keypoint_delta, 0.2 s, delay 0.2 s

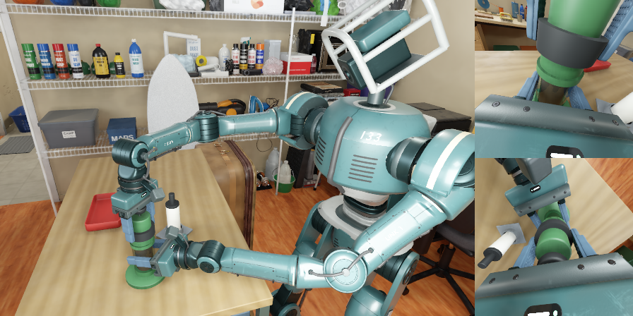R -233 476 593, -1 100 0, -41 -1 -91, 64. L -246 556 596, -94 20 27, 28 0 96, 55. Base. Camera 628, 1 42 91, 100 -2 0

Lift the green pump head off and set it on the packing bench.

R518452514510501482489501517 L500503498497502491502502510 B500500500
